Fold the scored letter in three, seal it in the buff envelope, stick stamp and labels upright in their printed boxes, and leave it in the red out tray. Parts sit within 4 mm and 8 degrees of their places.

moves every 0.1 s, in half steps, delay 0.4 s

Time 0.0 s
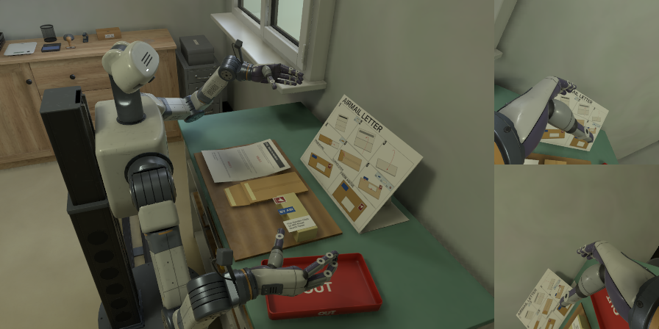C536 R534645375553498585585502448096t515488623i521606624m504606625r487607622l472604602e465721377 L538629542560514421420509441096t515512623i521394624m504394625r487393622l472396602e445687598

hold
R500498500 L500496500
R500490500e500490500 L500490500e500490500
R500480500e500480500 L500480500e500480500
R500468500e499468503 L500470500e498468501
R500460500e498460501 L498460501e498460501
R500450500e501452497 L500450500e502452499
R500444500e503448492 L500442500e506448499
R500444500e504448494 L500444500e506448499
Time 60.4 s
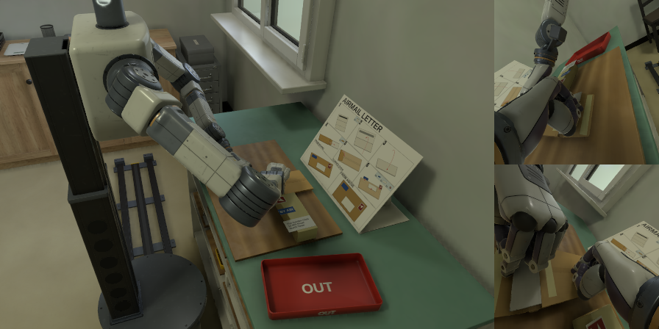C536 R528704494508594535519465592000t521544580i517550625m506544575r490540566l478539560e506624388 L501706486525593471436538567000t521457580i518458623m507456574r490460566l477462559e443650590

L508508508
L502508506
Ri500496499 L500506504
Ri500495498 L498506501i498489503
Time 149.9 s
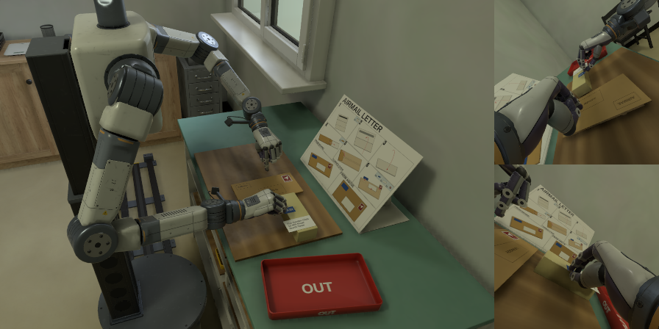C536 R530696456569568523565427522000t515539624i523552626m506552625r490540566l479539559e415661394 L523693505515593466463538585000t521456580i518452625m507456574r490460566l477462559e461622598

R472480536r500500497l500500498
R459488555
R452494569m500496498r500501497l500501498e468508542
R446498576e461510552
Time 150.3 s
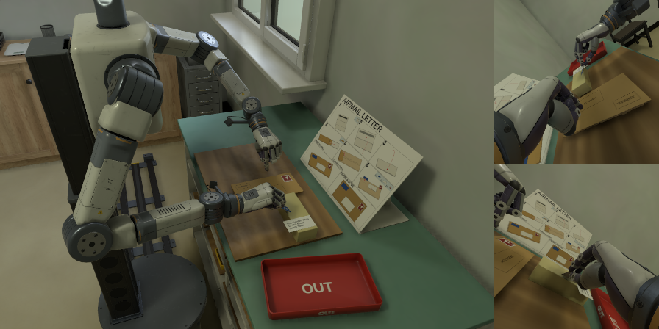C536 R529690456569568523565427522000t515539624i524550625m506551625r490540562l479539556e413660393 L523693505515593466463537585000t521456580i518452625m507456574r490460566l477462559e462621598

R448500575502498499500
R448506575t500508497r499501498l500501498e484506529
R447514573e497506519
R448518571e504508518
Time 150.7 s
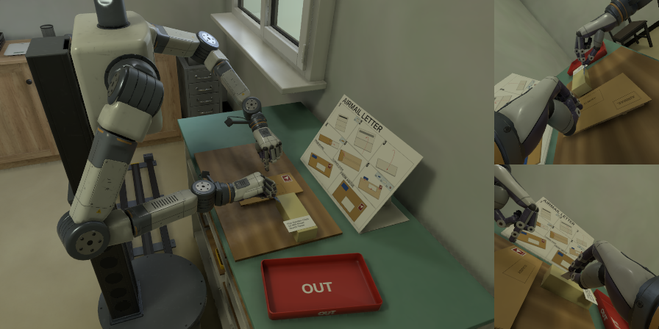C536 R520687467569568523565427522000t515539624i524550626m506551626r490541559l479540553e407661399 L523693505515593466463537585000t521456580i518452625m507456574r490460566l477462559e462621598

R449522573r500501499e511512515
R451522572500498500500e516516517
R460526559e524516509
R477528532e526512500
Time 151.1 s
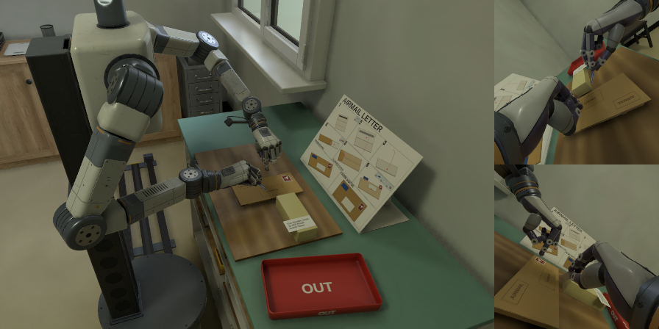C536 R510688482569568524564427522000t515539624i524550626m506551625r490542557l478541551e405662405 L523693505515593466463537585000t521456580i518452625m507456574r490460566l477462559e462621598

R491524510e525508491
R498516501
hold
R500502500
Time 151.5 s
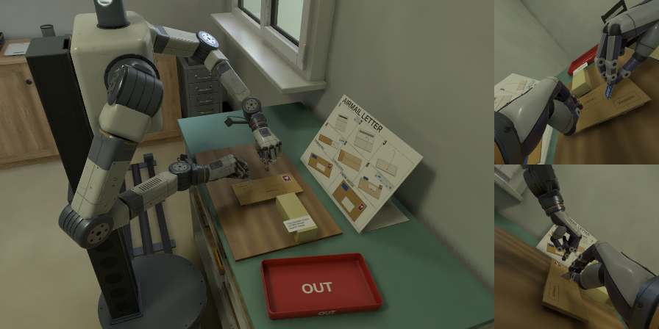C536 R501692493569568524564427522000t515539624i524550625m506551625r490542556l478541551e408664407 L523693505515593466463537585000t521456580i518452625m507456574r490460566l477462559e462621598

hold
hold
hold
R499506498 L487506495
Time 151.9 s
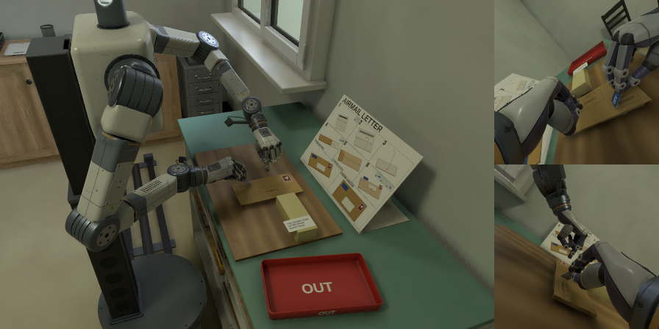C536 R500696495569568525564427522000t515539624i524550625m506551625r490542556l478541551e411665406 L523693505515593466463537585000t521456580i518452625m507456574r490460566l477462559e462621598

R497510499498500501500 L474510490
R496512500 L466512487
R493510499 L468512486
R493510499 L468512486501502502500
R492510497 L466512487
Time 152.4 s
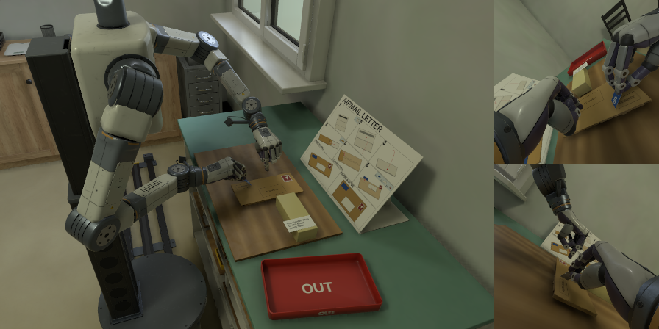C536 R500697495569568525564427523000t515539624i524550625m506551625r490542556l478541551e411665406 L521694504515593466463537585000t521456580i518452625m507456574r490460566l477462559e461621598

R495510498 L466512487
R493510499 L466514487
R493510499 L468514488
R495512498 L471516489
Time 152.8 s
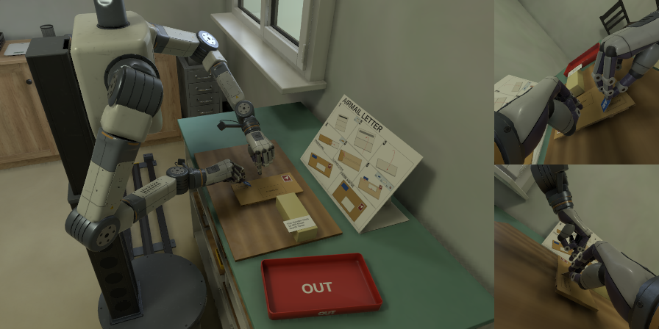C536 R499699494569568524564427523000t515539624i524550625m506551625r490542556l478541551e411665405 L515696501515593466463537585000t521456580i518452625m507456574r490460566l477462559e462620598

R497512497 L476520491
R497510499 L483522492
R497506499 L491516495
L497508499
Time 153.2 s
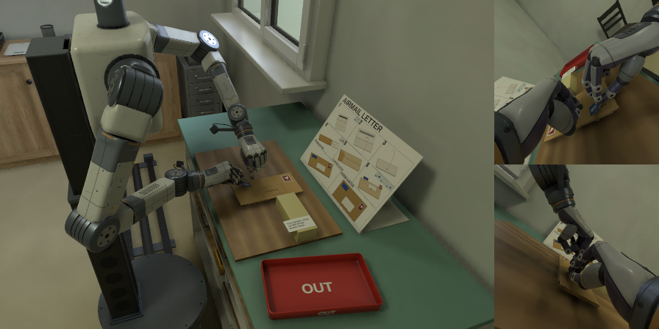C536 R498700494569568524564427523000t515539624i524550625m506551625r490542556l478541551e411665405 L509699499514593466463537585000t521456580i518452625m507456574r490460566l477462559e462621598

hold
hold
hold
L500504500
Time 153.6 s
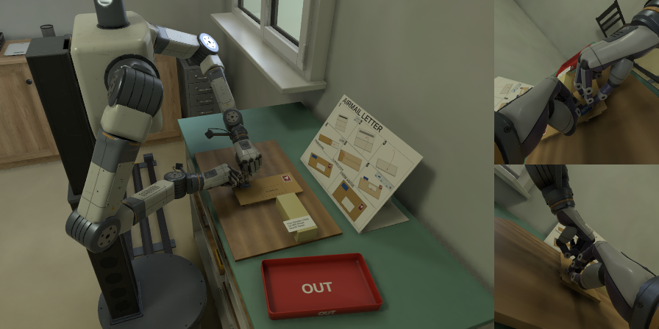C536 R497702494569568524564427523000t515539624i524550625m506551625r490542556l478541551e412665405 L506702497514593466463537585000t521456580i518452625m507456574r490460566l477462559e461623597

L500508500
L500510500
L500510500
L500510500
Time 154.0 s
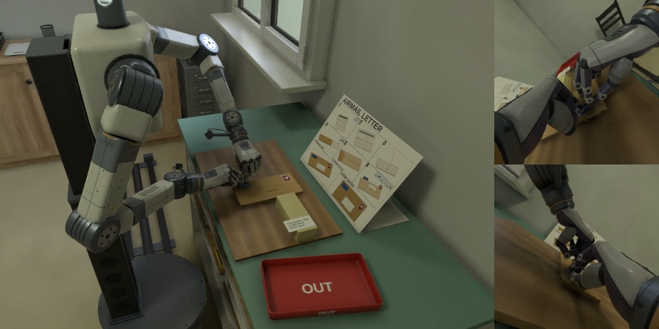C536 R497702494569568524564427523000t515539624i524550625m506551625r490542556l478541551e412665405 L505703497514593466463537585000t521456580i518452625m507456574r490460566l477462559e461623597

L497512499
Li499499500
hold
hold
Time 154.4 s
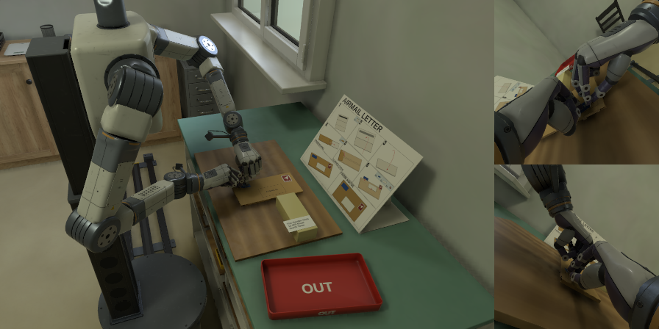C536 R497702494569568524564427523000t515539624i524550626m506551625r490542556l478541551e412665405 L506704497514593466463537585000t521456580i518452624m507456574r490460566l477462559e460625597

L500508500i499498501
hold
Rt501500500i500502500m501502500l501500500
Rt501500500
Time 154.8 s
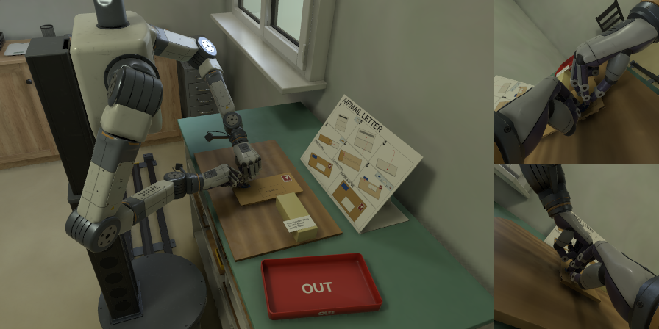C536 R497702494569568524564427523000t515539624i524550626m506551625r490542556l478541551e412665405 L505705497515593466463537585000t521456580i517453624m507456574r490460566l477462559e460626597

Rt500501500
Ri500502500m500502500
Rt500501500m500502500 Li500499500
Ri500502500m500502500
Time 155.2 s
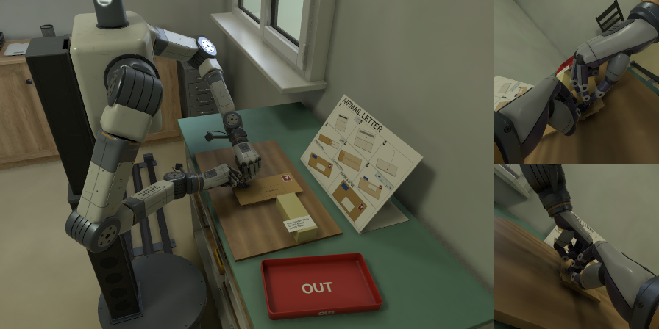C536 R497702494569568524564427523000t515539624i524552626m507552625r490542556l479541551e412665405 L505705497515593466463537585000t521456580i517452624m507456574r490460566l477462559e460626597

Ri501503501m500502500
Ri501504501m500502500 Li499497501
Rt500499500m500502500 Li499496502
Rm500503500
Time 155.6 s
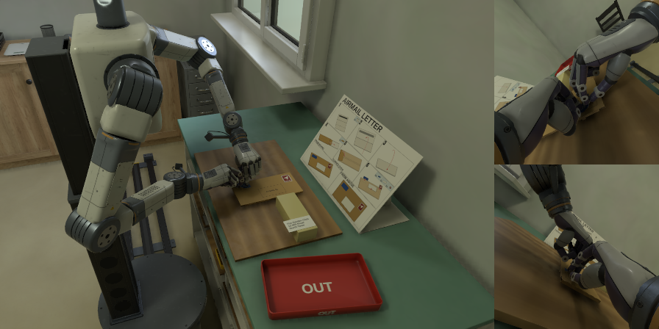C536 R497702494569568524564427523000t515539624i524554626m507554625r490542556l479541551e412665405 L505705497515593466463537585000t521456580i517452624m507456574r490460566l477462559e459626597

Li499499500
Li500501500
hold
hold
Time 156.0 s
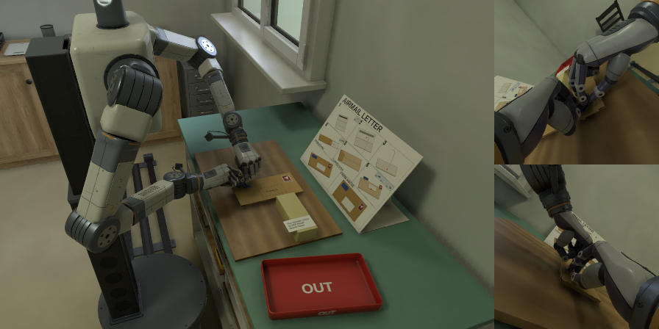C536 R497702494569568524564427523003t514539624i525557626m507556625r490542556l479541551e412665405 L505705497515593466463537585000t521456580i517451625m507456574r490460566l477462559e459626597

R500502500
hold
R497502499499498503500
R497502499500498504500
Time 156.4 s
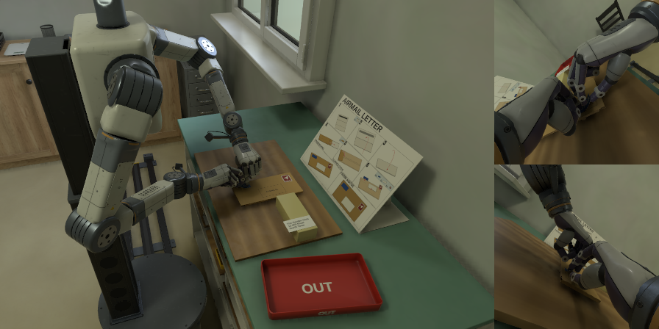C536 R497702494569568524564427523004t515539624i525558627m507558625r490542556l479541551e412665405 L505705497515593466463537585000t521456580i517452625m507456574r490460566l477462559e460626597

R497502499498500505500
R497502499498500505500
R497500499498500505500
R497500499500500504500
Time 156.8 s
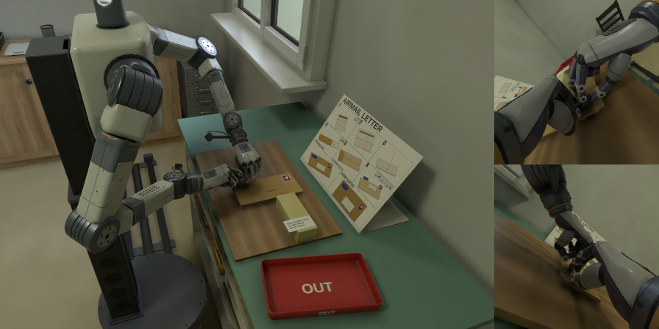C536 R497703494568569524565428524005t514538624i525558627m507558625r490542556l479541551e412665404 L505705497515593466463537585000t521456580i517452625m507456574r490460566l477462559e460626597

R497500499500500504500
R497500499498500505500
R499498498498500505500 Li500501500
R500500500498500505500
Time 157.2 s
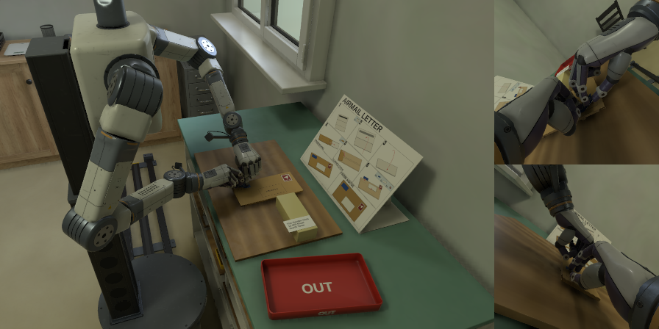C536 R496703493566572524567430525004t515539624i525558627m507558625r490542556l479541551e410665405 L505705497515593466463537585000t521456580i517452625m507456574r490460566l477462559e460626597

R500500500498500505500
R499500498498500505500i499502500m499501500
R499500498498500505500
hold
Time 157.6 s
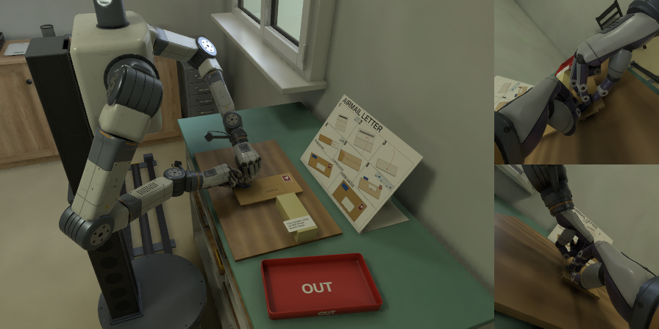C536 R495703493563574523569433525004t515539624i525558627m507558625r490542556l479541551e408664405 L505705497515593466463537585000t521456580i517452625m507456574r490460566l477462559e460626597

R498500501500500504500
R497500499498500505500
R499500498498500505500e501500497
R499500498498500505500e512502493
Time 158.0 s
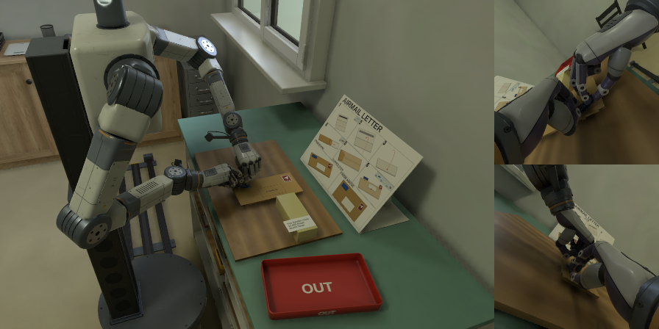C536 R495703493561576522572435526005t515539624i524559626m506559625r490542556l479541551e406663406 L505705497515593466463537585000t521456580i517453624m507456574r490460566l477462559e460626597

R500500500498500505500i499501500m499501500e517502488 Li500499500
Re514502492
R500500500499500503500m500501500
Li500499500
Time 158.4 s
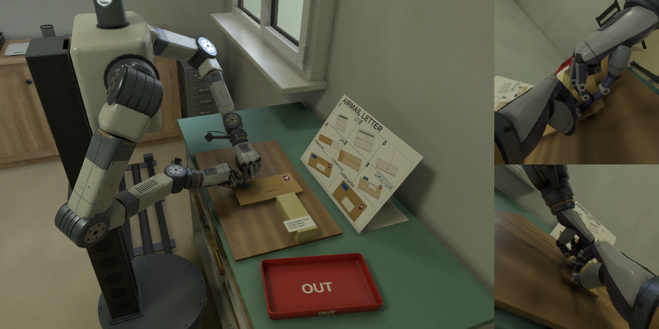C536 R494703493558578521574438527006t515539624i524560627m506559625r490542556l479541551e405663407 L505705497515593466463537585000t521456580i517452624m507456574r490460566l477462559e460626597

hold
hold
R492492497t500491501i501503499m500503500r500498507l500498506
R482480495m500504500
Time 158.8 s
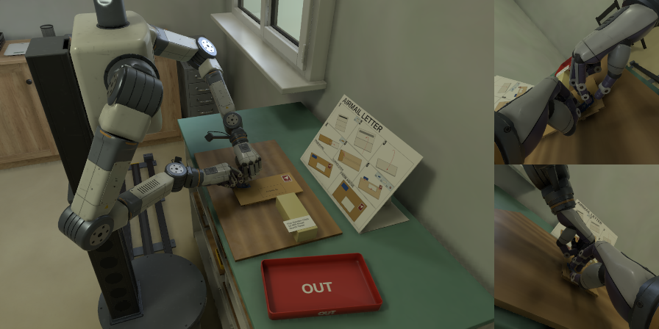C536 R494703493556580520575440527007t515539624i523560627m506560625r490542556l479541551e408664405 L505705497515593466463537585000t521456580i517453624m507456574r490460566l477462559e459627597

R471466489t500492500i501503499m500503500 L498500501
R468460481 L496494502i499499501
R482466469501502497500r500500502l500500502 L489490496500500500500
R504474455r500500502 L479490492i499497501
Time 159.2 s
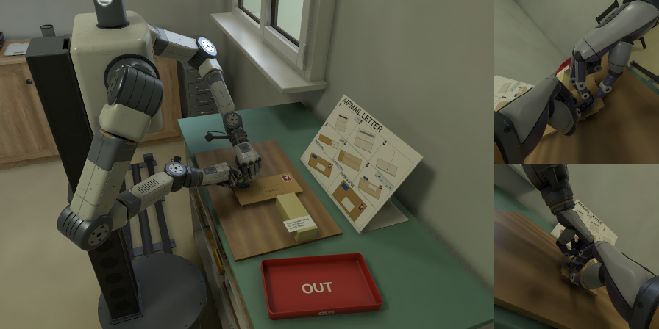C536 R493702492556580520575440527012t515535625i523562626m506562625r490541559l479540554e407663405 L506705497515593466463537585000t521456580i517453624m507456574r490460566l477462559e459627597

R531488436502500495500r500500502 L481498491i500499500
R548494425501500493500r500500502l500500501 L487508495
R557500421503500492500l501500501 L495516498
R558500422503502492500 L497516499i500502500
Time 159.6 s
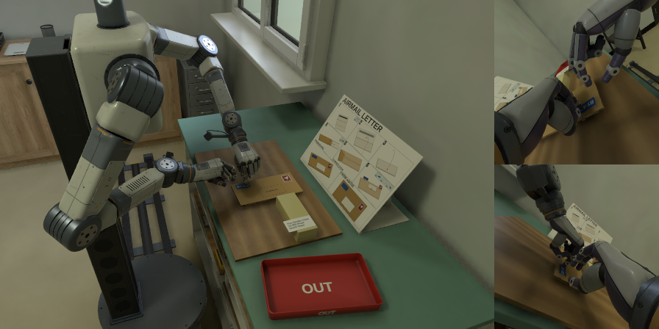C536 R489695488557580520575439527019t515530624i524564625m506564625r490540564l478539558e403659400 L504704497515593466463537585000t521456580i517452624m507456574r490460566l477462559e460625597

R559500420501502493500 Li500501500
R557500421501502493500
R557500421501502493500 L501502502i500502500
R559500420503502492500 L500494500i500501500
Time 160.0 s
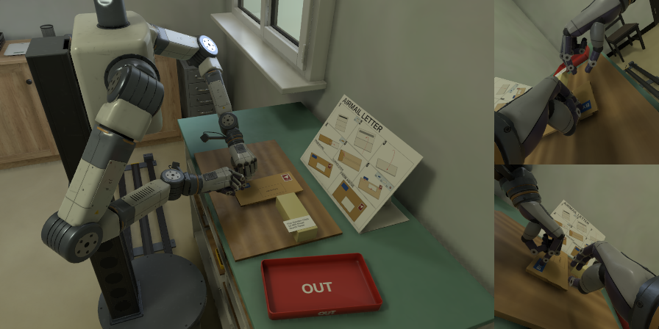C536 R498694473560577522572436526019t515530624i524564625m506564625r490540566l479539559e408654388 L502705496514593466463537585000t521456580i517452624m507456574r490460566l477462559e460625597

R559498420 L492488497i499500500
R558500422501500493500e545466454 L483488492i500499500
R556500423501502493500e545466458 L482496493
R554502429501502493500 L487506495
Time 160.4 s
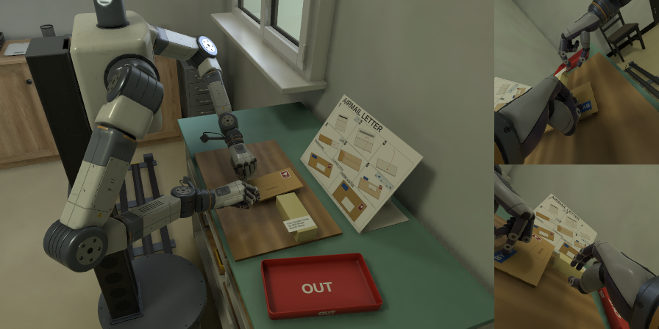C536 R511693456565573522569431524019t515530624i524564625m506564625r490540566l479539559e418647375 L502705496515593466463537585000t521456580i517453624m507456574r490460566l477462559e460625597

R549510452502502495500 L493516499
R539520479 L498520501i500498501
R523518497 L499516503
L501506502
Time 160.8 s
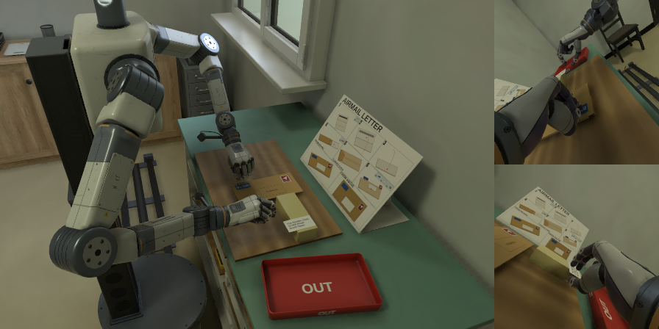C536 R521693442568570523566429523019t515530624i524564625m506564625r490540566l479539559e424642368 L499704495515593466463537585000t521456580i518454624m507456574r490460566l477462559e462623597

L500496500i499498501
L504484498
L511466500
L523456503
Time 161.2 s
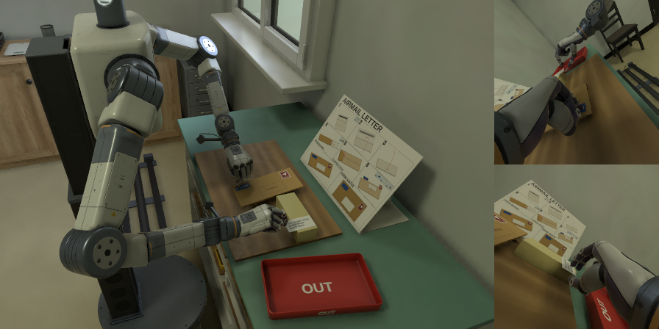C536 R528696438569568523565427522019t515530624i524564625m506564625r490540566l479539559e430642367 L498706495515593466463537585000t521456580i518453624m507456574r490460566l477462559e460625597

L548462505
L576478508i500499500
L592488510
L594492511e505524482
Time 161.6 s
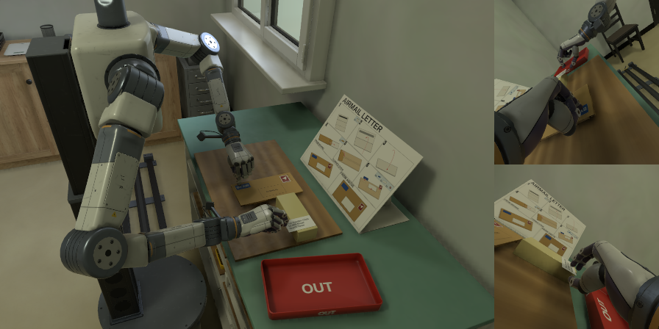C536 R528696438569569523565427522019t515530624i524564625m506564625r490540566l479539559e430642367 L499702495515593466463537585000t521456580i517453624m507456574r490460566l477462559e462622597

L592492510e506530478
L594492511i500498501
L592492510
L594492509
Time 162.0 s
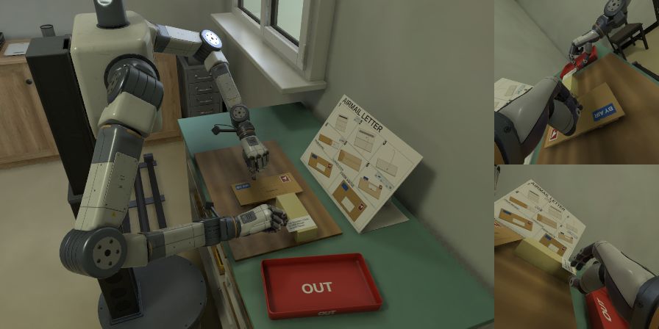C536 R528696438569569523565427522019t515530624i524564625m506564625r490540566l479539559e430642367 L514697496514593466463537585000t521456580i518454624m507456574r490460566l477462559e465619596

L589494509
L583492510
L555496506
L528496503
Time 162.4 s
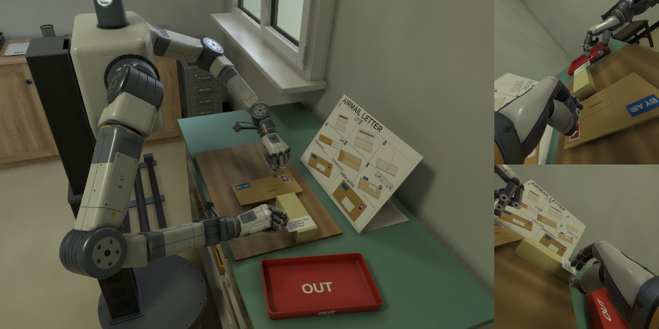C536 R528696438569569523565427522019t515530624i524564625m506564625r490540566l479539559e430642367 L532696499514593466463537585000t521456580i518453624m507456574r490460566l477462559e467625590

L509498500
hold
hold
hold
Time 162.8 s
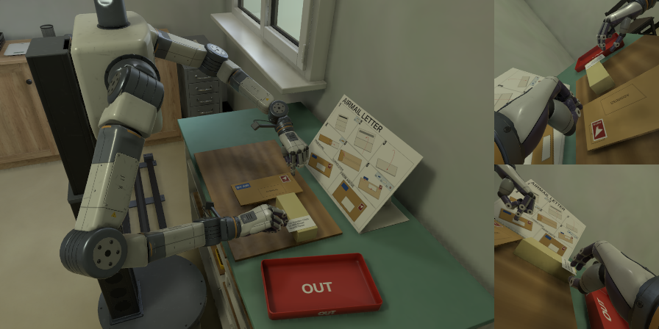C536 R528696438569569523565427522019t515530624i524564625m506564625r490540566l479539559e430642367 L546694500514593466463537585000t521456580i518452625m507456574r490460566l477462559e471627582

R510506502
R520510506
R528512510
R528510510
R524508509
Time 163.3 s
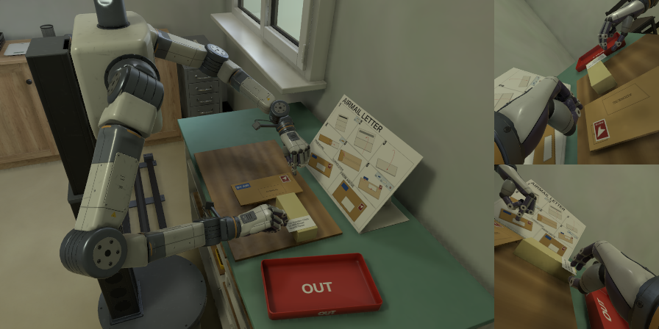C536 R528696438569569523565427522019t515530624i524564625m506564625r490540566l479539559e430643367 L547694500514593466463537585000t521456580i518452625m507456574r490460566l477462559e472627581

R518506505
R513502505
R513502505
hold
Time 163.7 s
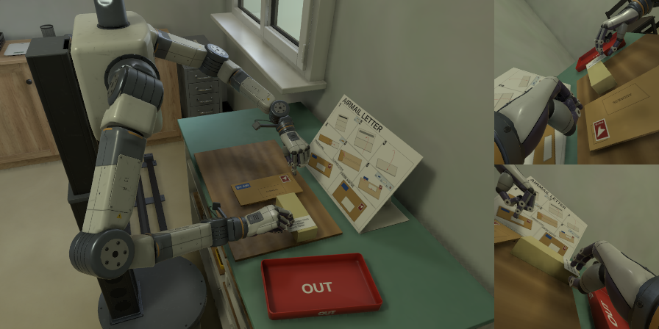C536 R533698440569569523565427522019t515530624i524564625m506564625r490540566l479539559e433647370 L547694500514593466463537585000t521456580i518452625m507456574r490460566l477462559e472627581

hold
hold
hold
hold
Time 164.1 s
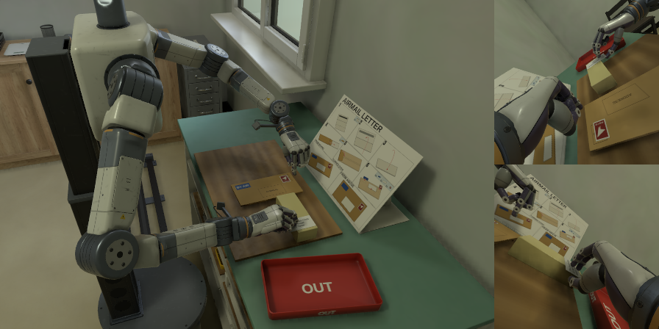C536 R536699441569568523565427522019t515530624i524564625m506564625r490540566l479539559e434648371 L547694500515593466463537585000t521456580i518452625m507456574r490460566l477462559e472627581

R500498500t500505500i500495500m500495500
R497496499
R497496499i500495500m500495500
R497496499t500504500i500495500m500495500
R497496499t500504500i500495500m500495500
R497496499t500504500i500495500m500495500
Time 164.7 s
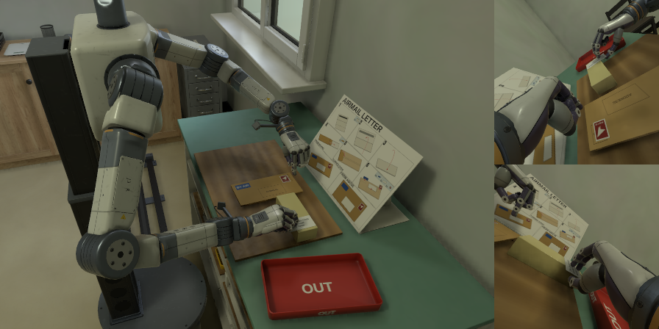C536 R536698441569569523565427522015t515531624i524562625m506562626r490540566l479539559e434648371 L547694500515593466463537585000t521456580i518452625m507456574r490460566l477462559e472627581

R497496499t500504500i500494500m500494500
R497494499t500505500m500499500
R496496500i500499499m500500499 L501500502
R496494500t500503499i499496499m500496498 L499500503500498500500
